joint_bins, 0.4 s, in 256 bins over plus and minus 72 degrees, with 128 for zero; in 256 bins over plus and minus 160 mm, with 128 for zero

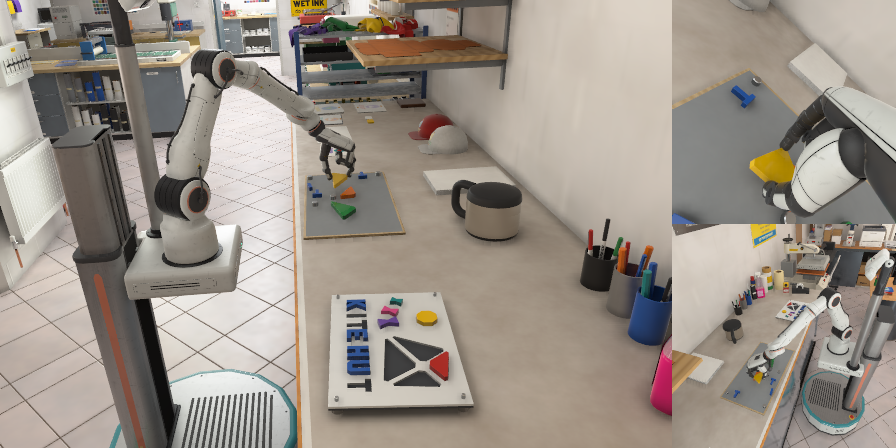R joints -51 23 100 -54 39 63, 530 471 77, 1 2 -100, 98 18 1, 31, tips 21 30 177, 21 102 178, 9 62 90, -14 58 81, -31 59 73. Torso joints 530. Base. Camera 378 -1397 764, 6 90 -43, 100 -9 -4

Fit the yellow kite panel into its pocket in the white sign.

139 114 149 117 132 148 30 128 128 128 128 128 128 128 129 128 127 129 128 128 128 128 128 128 128 128
